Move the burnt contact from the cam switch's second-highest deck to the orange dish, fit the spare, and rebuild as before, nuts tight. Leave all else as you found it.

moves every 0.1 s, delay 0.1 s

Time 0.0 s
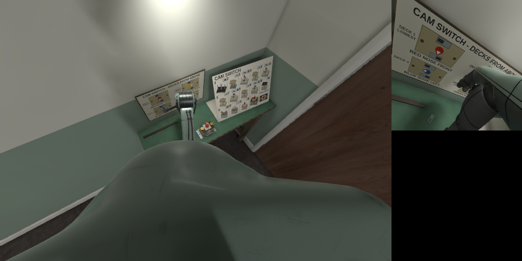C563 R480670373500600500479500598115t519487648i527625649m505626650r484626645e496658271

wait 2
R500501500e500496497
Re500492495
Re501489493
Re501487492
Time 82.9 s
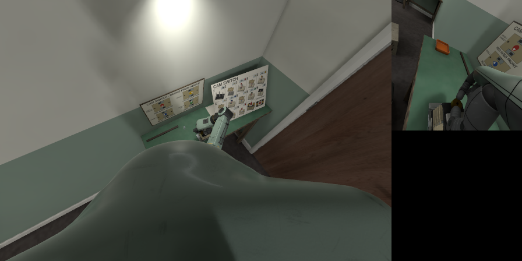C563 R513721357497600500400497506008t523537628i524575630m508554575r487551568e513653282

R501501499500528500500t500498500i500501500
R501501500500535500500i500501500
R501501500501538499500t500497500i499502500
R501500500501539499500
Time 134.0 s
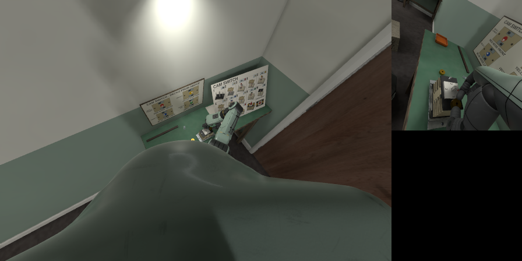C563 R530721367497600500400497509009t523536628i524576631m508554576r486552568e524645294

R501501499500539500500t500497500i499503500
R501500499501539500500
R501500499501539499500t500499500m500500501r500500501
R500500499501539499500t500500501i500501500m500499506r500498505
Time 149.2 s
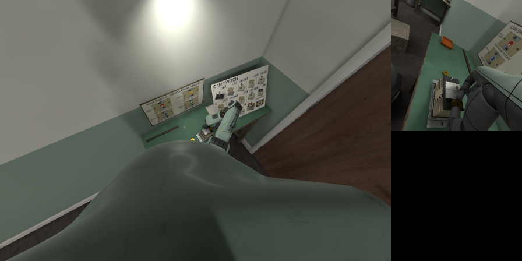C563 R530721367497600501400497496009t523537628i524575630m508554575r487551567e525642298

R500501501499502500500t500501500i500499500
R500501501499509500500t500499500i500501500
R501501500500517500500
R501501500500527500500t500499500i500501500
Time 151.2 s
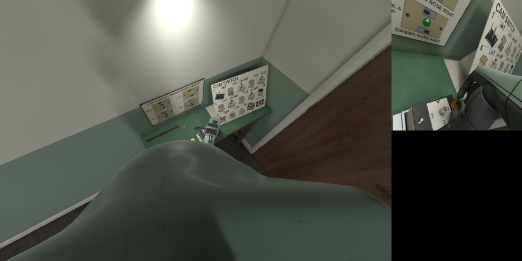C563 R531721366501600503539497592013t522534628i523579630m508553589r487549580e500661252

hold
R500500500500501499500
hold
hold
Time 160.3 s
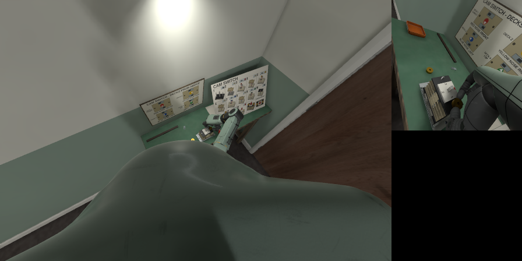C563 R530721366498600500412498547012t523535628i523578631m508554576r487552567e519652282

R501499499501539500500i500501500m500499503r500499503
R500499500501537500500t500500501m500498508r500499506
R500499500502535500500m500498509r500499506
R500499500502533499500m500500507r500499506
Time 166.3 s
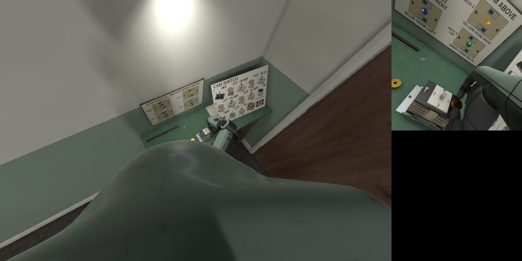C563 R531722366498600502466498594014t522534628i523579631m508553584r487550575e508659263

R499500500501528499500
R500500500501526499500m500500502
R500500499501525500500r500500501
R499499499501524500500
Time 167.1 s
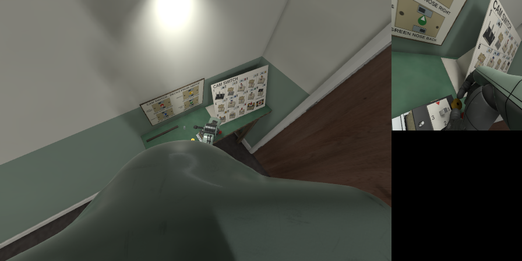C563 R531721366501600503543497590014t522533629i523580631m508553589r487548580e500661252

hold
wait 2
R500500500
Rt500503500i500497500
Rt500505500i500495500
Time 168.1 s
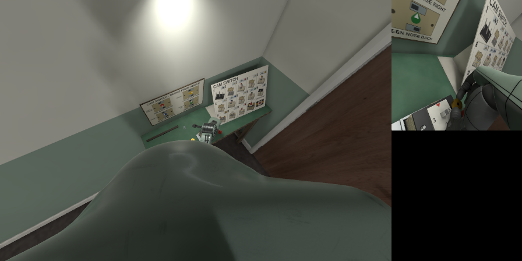C563 R531721366501600503547497588009t522536630i524576631m508553589r487548580e500661252

R500500500500482500500t501506497i501496497m500500496r500500496
R500500500500478500500
R501500500500477500500i501495497m500500496r500500496
R501499501500477500500m500500496r500500497
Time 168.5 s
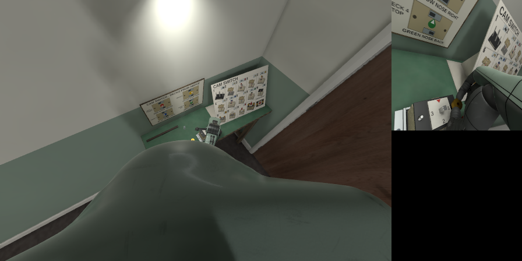C563 R530722366501600503524497597008t523536628i524575630m508553586r487548576e500661252

R500499501500475500500t500506499i501493498m500500496r500500497
R500500501500474500500t500506498m500500496r500501497
R500500500500473500500
R500500500500470501500m500500496r500501497
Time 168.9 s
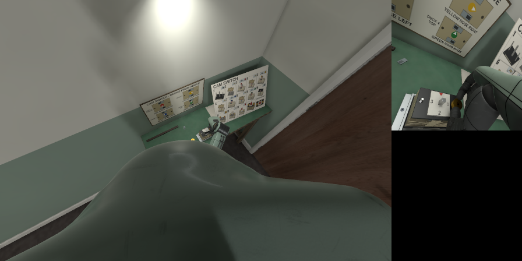C563 R530722366500600503486497599008t523536628i524574630m508553581r487549572e504660257

R500500501499468501500
R500500501499465500500m500501497r500501497
R500500501500463500500
R500500501499462500500
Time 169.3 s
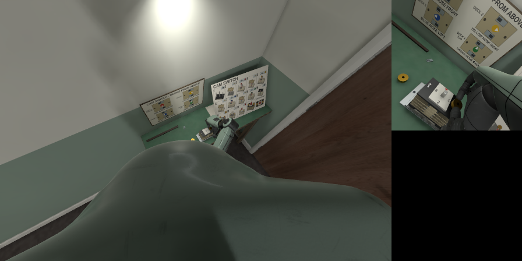C563 R530721366499600502440497580008t522536628i524574631m508553577r487550569e511658269

R500500501499462500500r500501499
R500500501499462500500
R499500500499463500500
R499500500499468500500
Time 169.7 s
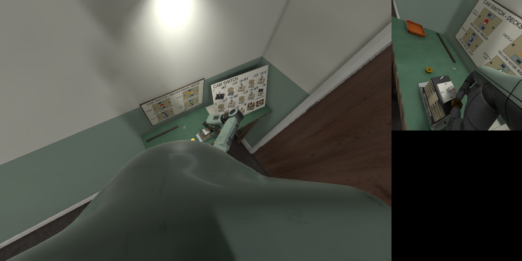C563 R530721367498600502406497534009t522536628i524574631m508554576r487551567e521650286

R500500500498474500500
R500499500498485500500
R500498500499495499500
R500498500
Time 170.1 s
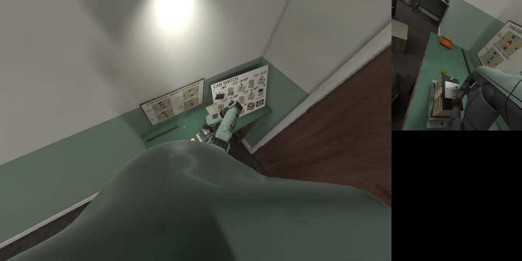C563 R530721366497600500400497496008t522536628i524574631m508554576r487551567e525642298

R500497500
hold
hold
hold
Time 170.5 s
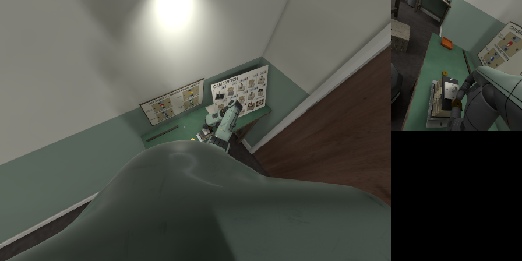C563 R530720367498600500400498495008t522536628i524574631m508554576r487551567e525642299

hold
R498492499500502500500
R495486498500505500500
R486486496500511500500
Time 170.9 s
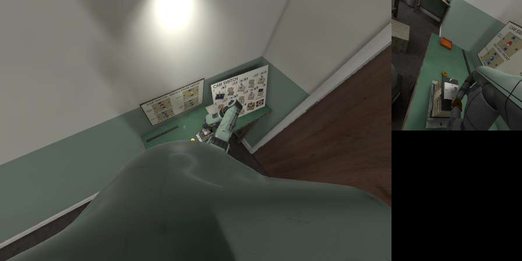C563 R529719366498600500400498497008t522536628i524574631m508554576r487551567e524643298

R475489492500516500500
R464495489500520500500
R455502488500524501500
R452509487500527501500
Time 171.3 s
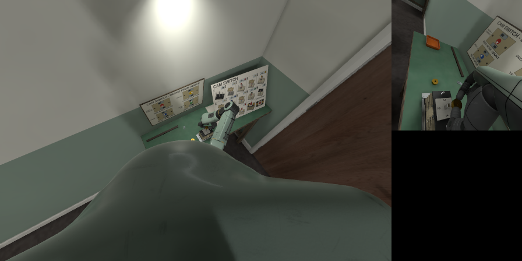C563 R519714364498600500402498520008t522536628i524574631m508554576r487551567e516652284

R453513486501527501500
R455518487501527501500
R457522488501527501500
R461527489501526500500
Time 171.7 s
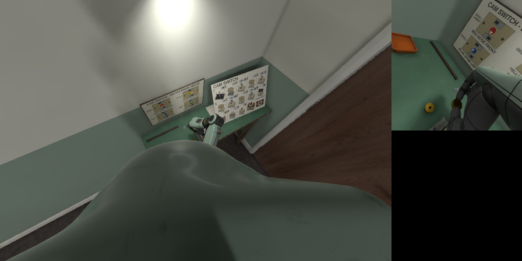C563 R499720358498600501418498557008t522536628i524574630m508554576r487551567e503660262

R466532490501525500500
R476531493501521501500
R488527496502515501500
R495520498502509500500
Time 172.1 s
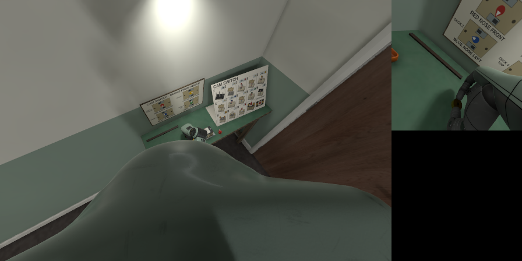C563 R484732355499600501444498583008t522536628i524574630m508554576r487551567e499661247

R499514499
R500508499
R500502500500500500500
hold
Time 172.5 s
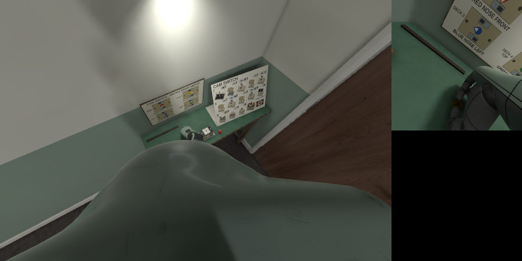C563 R483739354499600503451497587008t522536628i524574630m508554576r487551567e498661245

R500500500
Rt501505498
Rt500502499i500498499
R500500500500499500500t500499500i500501500
hold
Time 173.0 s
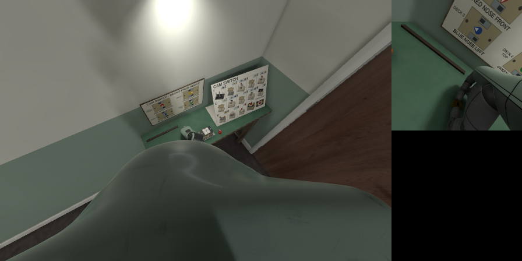C563 R483739354499600502451497587009t522536628i524574631m508554576r487551567e498661246

Rt500499500
R500494500500501500500t500499500i500501500
R500487500t500497500i500502500
R500484501500501500500t500495500i499506500m500499503r500499502
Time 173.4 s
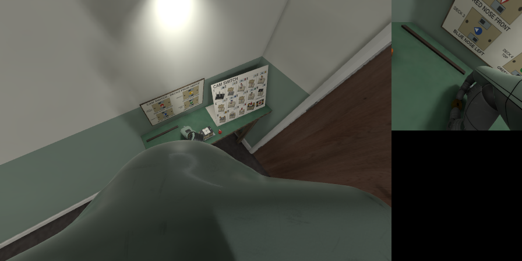C563 R483738354499600502451497587011t522535629i524576631m508554576r487551567e498661245

R500485503500503500500t500497500m500499507r500499506
R499488511500507500500m500498509r500499506
R499490521500510500500t500501500m500499508r500499507
R499494529500513500500m500500506r500499506
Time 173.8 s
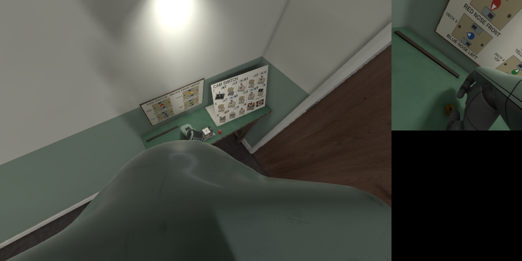C563 R483732357499600503456497590017t522531629i523581631m508552583r487550572e498661245

R499498533500515500500r500499505
R498499533500515500500m500501502r500499503
R498500530500514500500
R499501524501511500500
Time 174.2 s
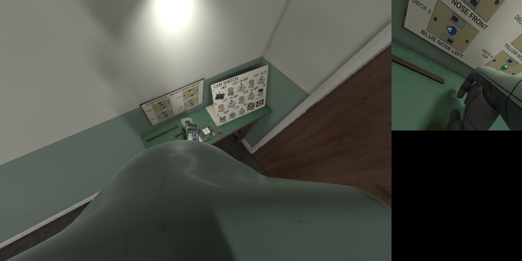C563 R483730370499600502477498597016t522532629i523582631m508552589r487549579e498661255

R499501516501507500500
R500500508501504499500
hold
Rm500500501
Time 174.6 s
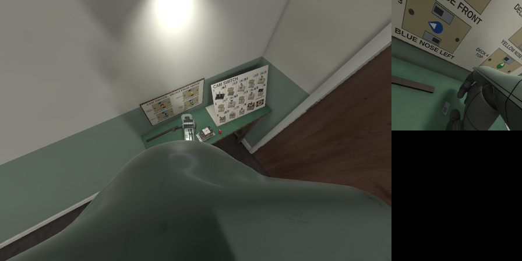C563 R482731378500600502489498599016t522532629i523582631m508553589r487548579e497660262

hold
Rt500499500i500501500
R498504500t500495500i499504499
R497509500500499500500
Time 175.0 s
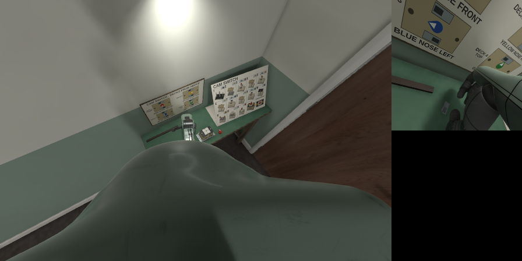C563 R482731378500600503489497599017t522532629i523582631m508553590r487548579e497660262

R496514499
R495518500500499501500i500501500
R496516500
R498511500500499500500
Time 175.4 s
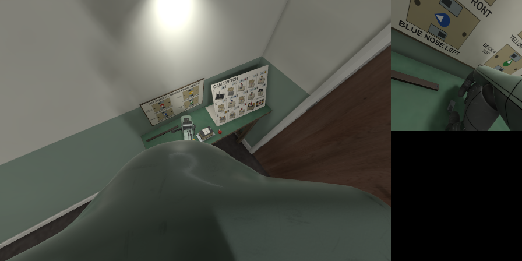C563 R481737378500600503488497599023t522527629i522586630m508553590r487548579e497660264

R500506499
hold
hold
R500500500
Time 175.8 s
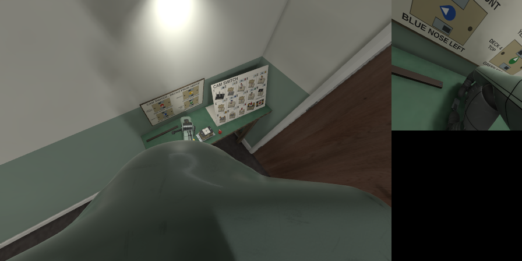C563 R480740378500600503487497599023t522527629i522586630m508553590r487548579e497659264

Rt500501500i500499500
Rt500504500i500496500
Rt500505500
Ri500496500
Ri500496500
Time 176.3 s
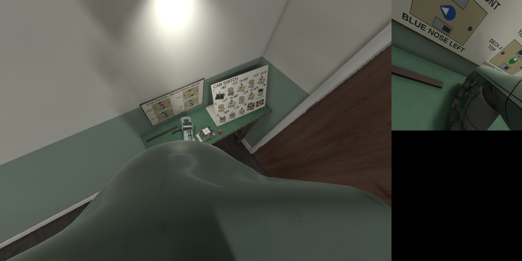C563 R480740378500600503487497599017t522531629i523582630m508553590r487548579e497659264

Rt500502500i500496500
Rt500502500i500496500
Rt500503500i500496500
Rt500503500i500496500
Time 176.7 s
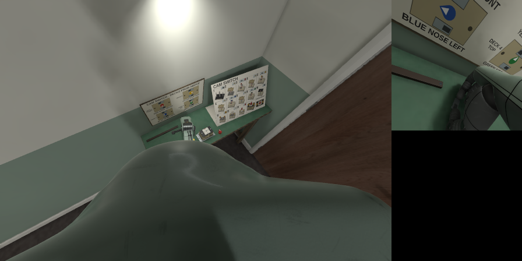C563 R480740378500600503487497599012t522534629i523577630m508553590r487548579e497659264

Rt500499500i500499500
Rt500501499i500498499m500500498r500500499
Rt501504498i501496498m500499496r500500496
R500496500500498500500t501505498i501495498
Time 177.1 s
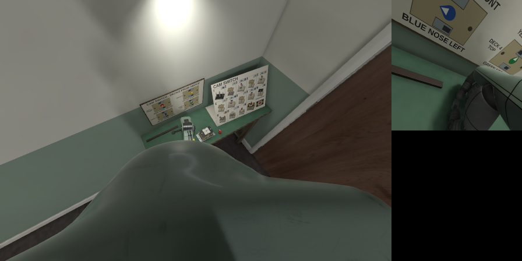C563 R480740378500600503487497599012t522534629i523576631m508553589r487548579e497659264

R499491499500496500500t500506498i501493498m500500496r500500496
R499491498500490500500m500500496r500500497
R498492496500482500500i501493497m500500496r500500497
R497494495500478500500m500500496r500501497
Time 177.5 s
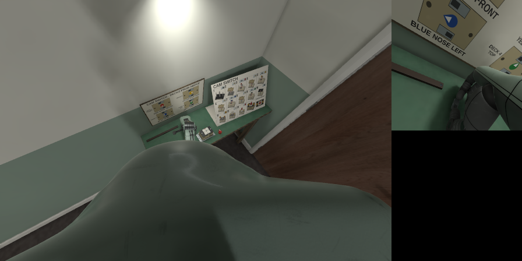C563 R480737377500600503475497597011t522534629i523576631m508552583r487548574e497660264

R496495493500476500500
R496496491500475500500m500500496r500501497
R495497490499473501500
R494498489499470501500m500501497r500501497
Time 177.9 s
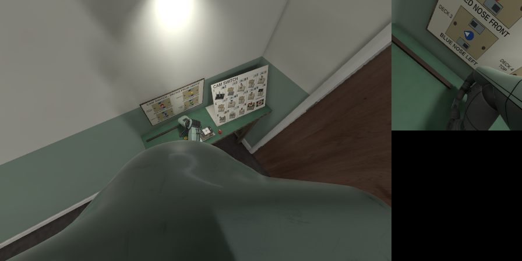C563 R478735373499600503441497581011t522534629i523576631m508552579r487550570e498659266

R494498490499469500500
R494500489499469500500
R494500489499470501500m500501499r500501499
R494501489499470501500
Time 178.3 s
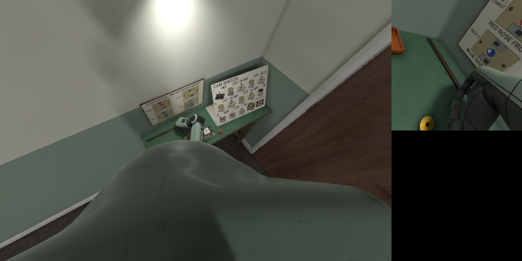C563 R475734368498600502411497545012t522534629i523576631m508553577r487551568e500657273

R493501489499469500500
R493502489499469500500
R494504489499470500500
R495506490499472500500
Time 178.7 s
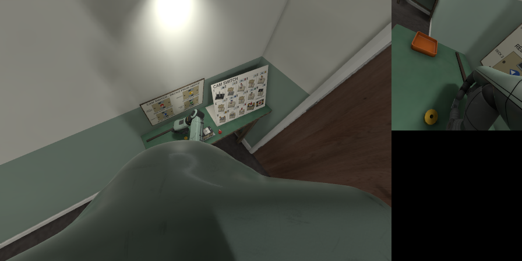C563 R472735363497600501400497499012t522534629i523576631m508554576r487551567e500653285

R497506493499476499500
R498506496499483499500
R499508498499491500500
R500507499499496500500
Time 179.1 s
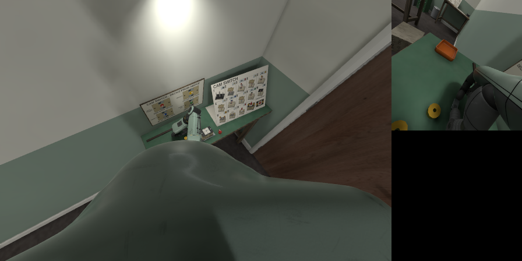C563 R471738361497600500405497468012t522534629i523576631m508554576r487551567e499648295

R500503500
hold
hold
Rt501504498i501496498
Rt500501500i500499500
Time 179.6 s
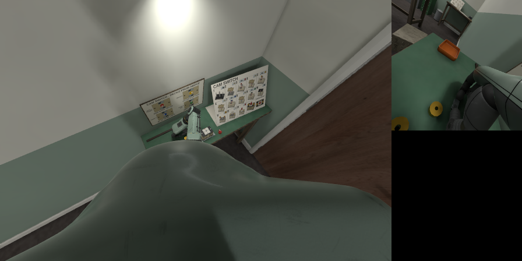C563 R471739361497600499406497466012t522534629i523576631m508554576r487551567e499646299

Rt500499500i500501500
hold
R500495500t500498500i500502500
R500488500t500496500i499505500m500499505r500498505
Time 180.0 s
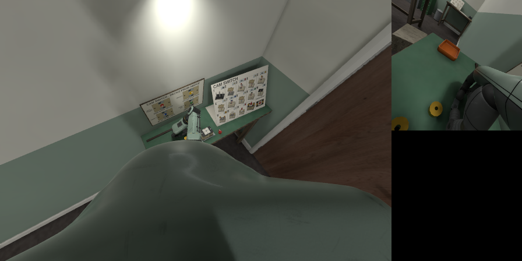C563 R471739361497600499406497466013t522533629i523577631m508554576r487551567e499646298

R500482500t500493499i499508499m500498509r500499506
R500478499t500495499m500498509r500499508
R500481500t500498500m500500507r500499507
R500487500m500501505r500499506
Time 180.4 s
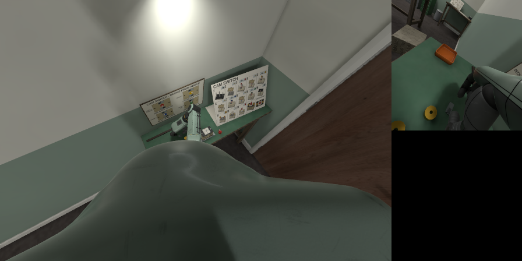C563 R471732361497600500406497466022t522527629i523584630m508552584r487550574e499649294

R500493500r500499503
hold
Rr500500501
hold
